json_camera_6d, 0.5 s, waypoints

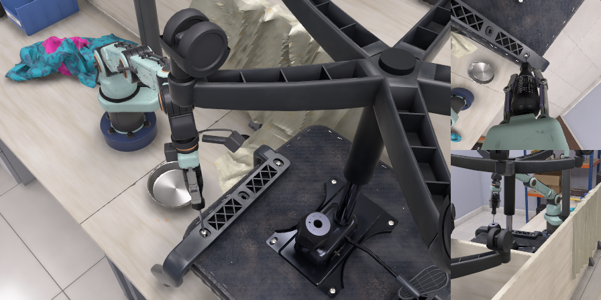R -56 69 825, 9 73 67, 10 67 -74, 31. Camera 1828, 0 -61 -79
{"arm": {"position": [-0.056, 0.069, 0.825], "rotation": [0.991, -0.134, 0.016, 0.102, 0.666, -0.739], "gripper": 0.031}}

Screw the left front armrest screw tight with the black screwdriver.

{"arm": {"position": [-0.056, 0.071, 0.827], "rotation": [0.675, 0.454, -0.581, -0.733, 0.505, -0.456], "gripper": 0.022}}
